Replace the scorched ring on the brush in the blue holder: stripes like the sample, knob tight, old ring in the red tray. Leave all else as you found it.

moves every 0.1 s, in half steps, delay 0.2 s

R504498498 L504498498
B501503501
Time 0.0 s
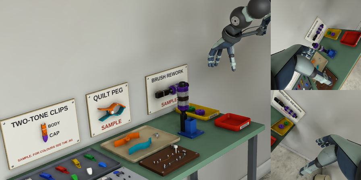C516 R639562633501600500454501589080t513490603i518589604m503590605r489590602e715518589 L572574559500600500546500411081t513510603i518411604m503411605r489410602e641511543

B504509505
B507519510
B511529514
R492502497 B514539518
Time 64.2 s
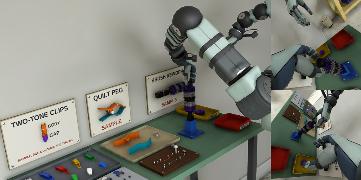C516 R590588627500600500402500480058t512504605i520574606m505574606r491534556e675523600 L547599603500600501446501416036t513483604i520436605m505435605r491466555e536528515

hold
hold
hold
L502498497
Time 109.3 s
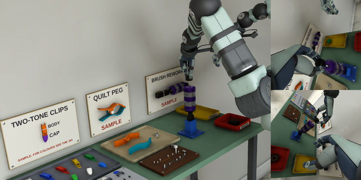C516 R590588628500600500402500480057t512504605i520574606m505575606r492534555e678526603 L547593603500600500512501401022t512478604i520444605m505443605r492464547e548518512

hold
L498498496
hold
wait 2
L502516494t502490498e487510505
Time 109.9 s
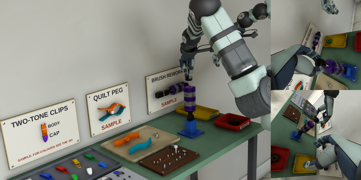C516 R590588628500600500402500480057t512504605i520574606m505575606r492534555e678526603 L547592603500600501512501401022t512478604i520444605m505443605r492464547e548518512

L503532492e483514510
L502534494e488512511
L499524494501508498500
L501512496501544498500
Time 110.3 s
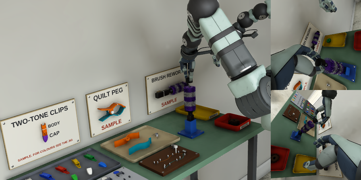C516 R591588628500600500402500480057t512504605i520574606m505575606r492534555e678526603 L547596603499600501512501401022t513478604i520444605m505443605r492464547e546519512

L501502496500584500500
L498500496500606500500
L498500499501604498500
L498500499501570498500
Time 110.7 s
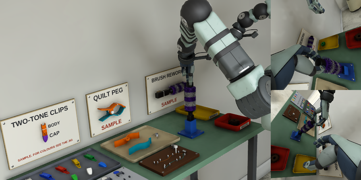C516 R591588628500600500402500480057t512504605i520574606m505575606r492534555e678526603 L547599603500600500483500402022t514478605i520444605m505443605r492464547e540523512

Lt499490497
hold
hold
L501500496500500500500
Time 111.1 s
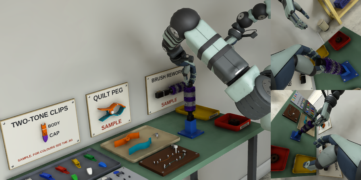C516 R590588628500600500402500480057t512504605i520574606m505575606r492534555e678526603 L547599603501600501437501422022t515478605i520444605m505444605r492464547e535529516

Lt498492498i499504499m500503499
L501496498500502500500t499496499i500502499m500502499
L501494498500504500500t501500500i501500500m500501500
L500494500t501500500i500499500m500499500
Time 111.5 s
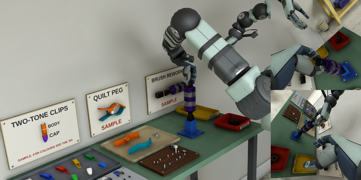C516 R590588628500600500402500480057t512504605i520574606m505575606r492534555e678526603 L547599603501600500437501422022t514478604i520444605m505443605r492464547e535529516

L498496499502498501500t500501500
L498496511i499499500m500499500
L494498530500496500500t500501500i500499500m500499500
L503500543t500505500i500495500m500495500
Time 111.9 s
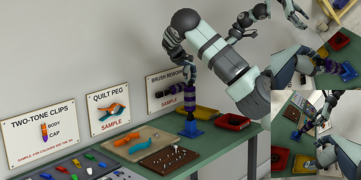C516 R590588628500600500402500480057t512504605i520574606m505575606r492534555e678526603 L547599603501600500436501423025t515480604i520442605m505442605r492464547e535529516

L519500544500500500500t499508500i500491500m500492500r500501504
L535500531t498506499m500492500r500503505
L544500513t499501499r500502506
L540498491t500499500r500501504
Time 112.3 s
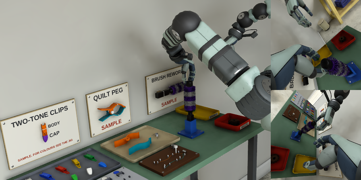C516 R590588627500600500402500480057t512504605i520574606m505575606r492534555e677526603 L547599610500600500438500422040t513490605i520438606m505438605r492464548e537532523

L529498471t502497500r500500504
L514498461t506497501
L497498457t512499501
L484498463t516503502
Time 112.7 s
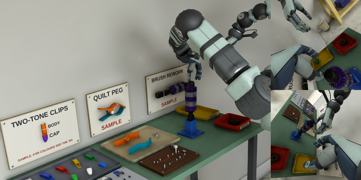C516 R590588628500600500402500480057t512504605i520574606m505575606r492534555e678526603 L554599611500600501437501422044t503490603i520433605m505433605r492466554e539530523

L473498475t518506503
L474498492t519509503
L479500510t521513502
L492502519t520514501
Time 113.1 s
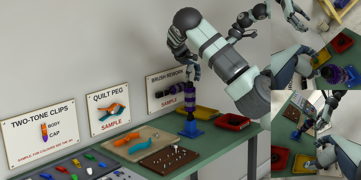C516 R590588628500600500402500480057t512504605i520574606m505575606r492534555e678526603 L551599607500600501437501423033t502479602i520433605m505433605r492466555e537529519

L509502523t516513500
L523502516t512510499
L537500503t509506499
L536500486t508502499
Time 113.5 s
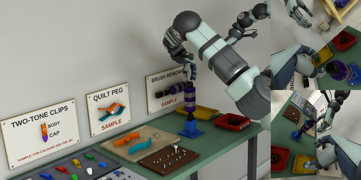C516 R590588628500600500402500480057t512504605i520574606m505575606r492534555e678526603 L548599612500600501437501422044t517490605i520433605m505433605r492466555e538532523

L531500468t509499500
L515500457t508501500
L492498458t504502500
L475500473t492497500
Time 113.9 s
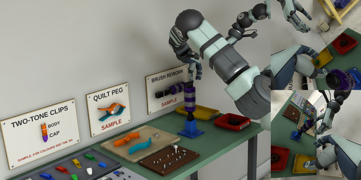C516 R591588628500600500402500480057t512504605i520574606m505575606r492534555e678526603 L555599611500600500437501423046t521491604i520433605m505433605r492466555e539530523

L463502490t490496500
L468500508t490496500
L477498520
L493498529t496497500
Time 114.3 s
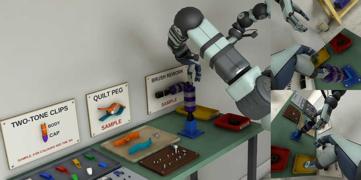C516 R590588628500600500402500480057t512504605i520574606m505575606r492534555e677526603 L550599606501600500437501422046t517491604i520433605m505433605r492466555e537529519

L508498532t495496500
L525498524t496493500
L538500511t498491500
L539498492t501493500
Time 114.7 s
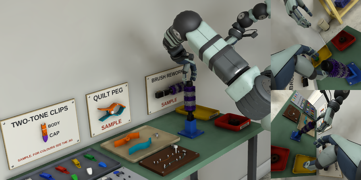C516 R590588627500600500402500480057t512504605i520574606m505575606r492534555e678526603 L548599611500600500438500422049t512495604i520433605m505433605r492466555e538532523

L528498473
L509498462t502500500e490490476
L489500463t502502500
L475500473t502504500
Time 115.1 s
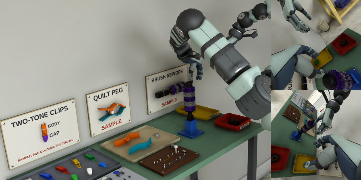C516 R591588628500600500402500480057t512504605i520574606m505575606r492534555e678526603 L555599611500600500437500422040t511486604i520433605m505433605r492466555e540530523

L466502487t501508501
L463502501t499513501
L466500515t496515501
L478502529t491515501
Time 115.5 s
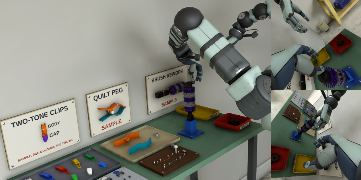C516 R591588628500600500402500480057t512504605i520574606m505575606r492534555e678526603 L552599606500600501437501422033t516478603i520433605m505433605r492466555e537529519

L495502535t487514500
L509502530t483511500
L518502517t478505500
L519502501t476499500
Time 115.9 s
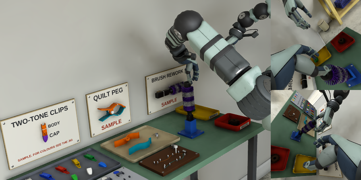C516 R591588627500600500402500480057t512504605i520574606m505575606r492534555e677526603 L550599610501600500438500422047t528493604i520433605m505433605r492466555e537532523

L517500482t476494500
L506500470t481492499
L489500466t483490498
L474500475t487492498
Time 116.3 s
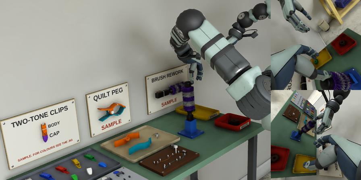C516 R590588628500600500402500480057t512504605i520574606m505575606r492534555e677526603 L555599610500600500438500421053t516499605i520433605m505433605r492466555e539530523

L463500487t490496498
L461500505
L463502523t489504499
L475502536
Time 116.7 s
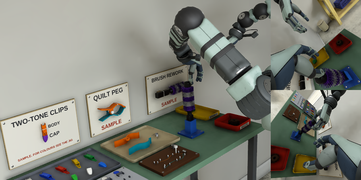C516 R591588628500600500402500480057t512504605i520574606m505575606r492534555e677526603 L553599605501600500437500422038t511484604i520433605m505433605r492466555e537529519

L491502542t482501498
L509502537
L532500517t492493498
L537496491t508498501
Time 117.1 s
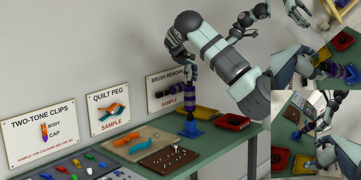C516 R590588627500600500402500480057t512504605i520574606m505575606r492534555e677526603 L548599610500600500438500421049t507494604i520433605m505433605r492466555e537532523

L530494470t512500502
L517496468
Lt507501501
Lt505503501
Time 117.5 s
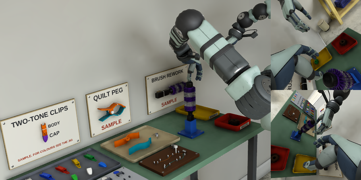C516 R591588628500600500402500480057t512504605i520574606m505575606r492534555e678526603 L555599611500600500437500422043t506488603i520433605m505433605r492466555e539530523

Lt504503501
Lt502504500
L496500488
L488498475
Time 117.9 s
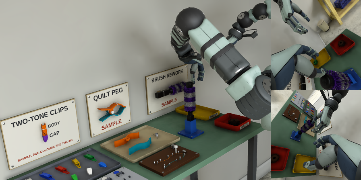C516 R590588628500600500402500480057t512504605i520574606m505575606r492534555e677526603 L555599609500600500437501422041t514487605i520433605m505433605r492466555e539529522

L471498468500494500500t498500500i500503500m500503500
L449500468500482500500t498498500m500502500
L452500478500482500500t498491499i500504499m500504499r500500498
L473498489500490500500t498489498i500505499m500504499
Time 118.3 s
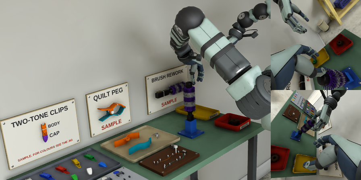C516 R591588628500600500402500480057t512504605i520574606m505575606r492534555e678526603 L552599605500600500440500420040t515486604i520434605m505434605r492466555e537528517

Lt499502500i501500500m500501500r500500501
Lt499506501i500498501r500500501
hold
Li500499500
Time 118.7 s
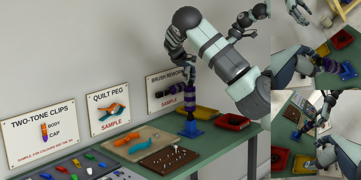C516 R590588628500600500402500480057t512504605i520574606m505575606r492534555e678526603 L546599603500600500445500416030t513480604i520438605m505437605r492466555e536527516

L500498500t500502500i500499500m500498500
L497498522t500503500i500497500m500496500
L498500542t500503500i500497500
L509500547
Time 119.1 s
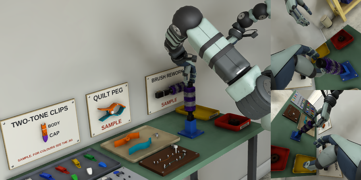C516 R590588628500600500402500480057t512504605i520574606m505575606r492534555e678526603 L547599603500600500445500416037t512485605i520436605m505436605r492466555e536527516

L521500536
L532498517
L536498497
L529498479e498492489
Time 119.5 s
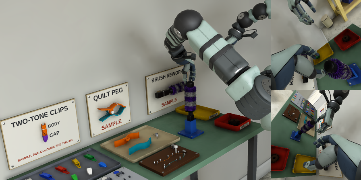C516 R590588628500600500402500480057t512504605i520574606m505575606r492534555e678526603 L548599612500600500445500416044t512489605i520433605m505433605r492466555e538531523

L520500467t504500500
L504500462t507503500
L485500466t504504500
L470500477t503507501
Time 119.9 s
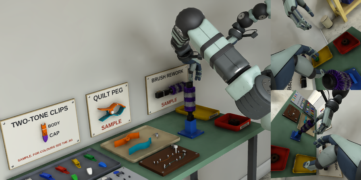C516 R590588628500600500402500480057t512504605i520574606m505575606r492534555e678526603 L554599610500600500445500416040t510485604i520433605m505432605r492466555e539529522

L460502492500498500500t500510501
L464500510t498509501
L475500527t494508500
L492500533t492505500
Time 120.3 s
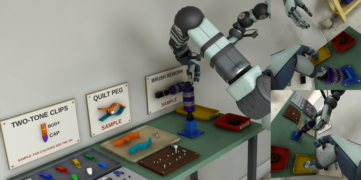C516 R591588628500600500402500480057t512504605i520574606m505575606r492534555e678526603 L551599606500600500445500416041t519486604i520433605m505432605r492466555e537528518

L508500534t487498500
L525500520t489492500
L537498503t492488500
L538498482t499486500
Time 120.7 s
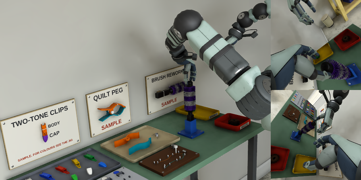C516 R590588627500600500402500480057t512504605i520574606m505575606r492534555e677526603 L548599611500600500446500416056t516501604i520433605m505432605r492466555e538531523

L524498468t503489500
L504498462t508492501
L487498462t512497501
L476498472t515504502
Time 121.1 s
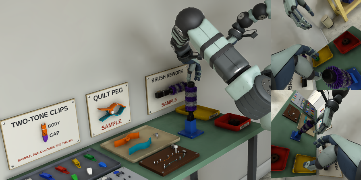C516 R590588628500600500402500480057t512504605i520574606m505575606r492534555e678526603 L553600611500600500446500416041t500486603i520433605m505432605r492466555e539529522

L473498487t517508503
L477500506t515513503
L485500519t516517503
L502502523t514517502
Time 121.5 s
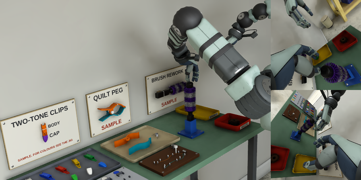C516 R591588628500600500402500480057t512504605i520574606m505575606r492534555e678526603 L549599608500600501445501416030t507475602i520433605m505432605r492466555e537529519

L517502521t511515501
L529502507t508512500
L536502493t507507499
L532502474t507504499
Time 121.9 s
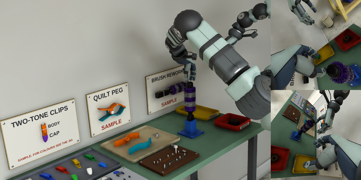C516 R590588628500600500402500480057t512504605i520574606m505575606r492534555e678526603 L548599613500600500446500416045t516490605i520433605m505432605r492466555e538531523

L520502460t508504500
L496498459t504504500
L478498468t498500500
L468500486t493495500
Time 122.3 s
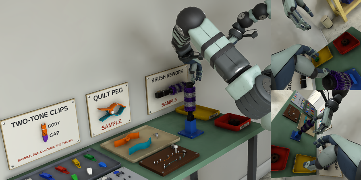C516 R591588628500600500402500480057t512504605i520574606m505575606r492534555e678526603 L555600610500600500445500416048t521493604i520433605m505432605r492466555e540528521

L467502502t492494500
L476500518
L488498528t495496500
L505498532t495495500
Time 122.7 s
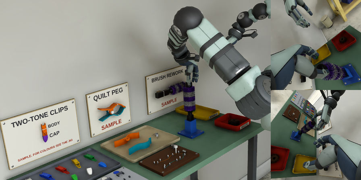C516 R590588628500600500402500480057t512504605i520574606m505575606r492534555e677526603 L549600606500600500446500416047t517492605i520433605m505432605r492466555e537528519

L520498528t495493500
L532498514502488501500t498490500
R504498498 L534498499502474501500
L521498480500466500500t502497500
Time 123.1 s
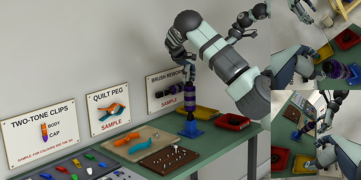C516 R590588628500600500402500480057t512504605i520574606m505575606r492534555e677526603 L548600612500600500446500416048t510494604i520433605m505432605r492466555e538531523

L505498467500466500500t504501500e500482471
L484498467501466498500t502503500e494486469
L467500473500466500500t502505500e495488475
L456502487500466500500t500509501
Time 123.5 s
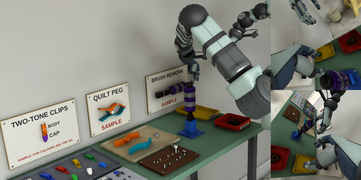C516 R591588628500600500402500480057t512504605i520574606m505575606r492534555e678526603 L553599610500600500464500407038t511484604i520433605m505432605r492466555e541527520

L452502499499466502500t495513501
L458502515500466500500t492514501
L468502526500464500500t489512500
L482502531501464503500t485507500
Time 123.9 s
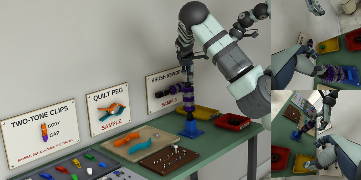C516 R591588628500600500402500480057t512504605i520574606m505575606r492534555e678526603 L547599608501600501487501401038t522484604i520433605m505432605r492466555e541525517

L495502525501466503500t483500500
L508502510502468501500t481492500
L513502492502468501500t482489499
L508502474499468502500t484488499
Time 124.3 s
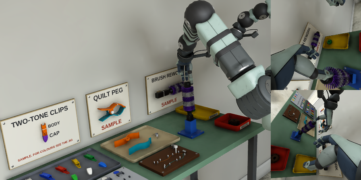C516 R591588628500600500402500480057t512504605i520574606m505575606r492534555e677526603 L545599613500600500513500401057t522502604i520433605m505432605r492466555e546525522

L499500463499466502500t488489499
L481500461500466500500t491492499
L465500467500466500500t493496499
L452500482500466500500
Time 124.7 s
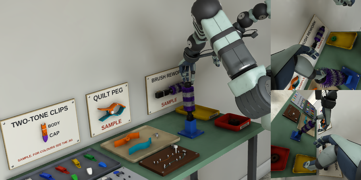C516 R591588628500600500402500480057t512504605i520574606m505575606r492534555e677526603 L548600610500600500536500407043t510488604i520433605m505432605r492466555e552522522

L452500496501468503500t495495499
L469500506502480501500t499494499
L493500503500494500500t506500501
Lt508503501
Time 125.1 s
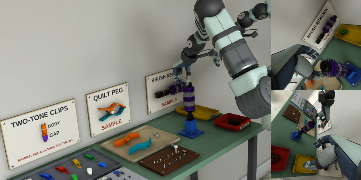C516 R590588627500600500402500480057t512504605i520574606m505575606r492534555e677526603 L540600606500600501557501418042t503487603i520433605m505432605r492466555e553521522

Lt507504501
hold
Lt502501500
L497500501500496500500
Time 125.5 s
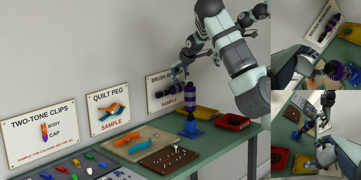C516 R591588628500600500402500480057t512504605i520574606m505575606r492534555e678526603 L539600607500600501559501420042t510487604i520433605m505432605r492466555e553521522

L495500511500484500500
L495500521500474500500
L507500522500468500500
L519500515500466500500
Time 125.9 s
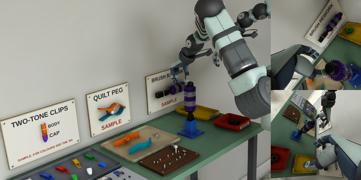C516 R590588628500600500402500480057t512504605i520574606m505575606r492534555e678526603 L538600608500600501563501422043t512488604i520433605m505432605r492466555e555522524

L532500500500466500500t506500501
L537498481500466500500t505499501i500502500m500502500
L536500457500466500500t503500501
L531500444500468500500t500499500i500505500m500504500r500500499
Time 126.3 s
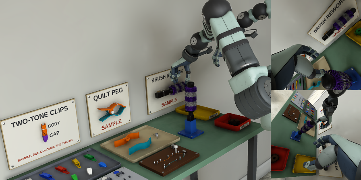C516 R590588628500600500402500480057t512504605i520574606m505575606r492534555e678526603 L540600611500600500579500439039t510484604i520433605m505432605r492466555e562524531

L516498458501480503500t498506500i500502500m500502500r500500501
L503498481t497505500
Lr500500501
Lt499502500
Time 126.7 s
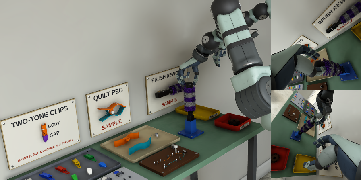C516 R591588627500600500402500480057t512504605i520574606m505575606r492534555e678526603 L547599603499600501590501457034t513483604i520436606m505436605r492466555e568522530

hold
L502498497t500499500
L503498495
hold
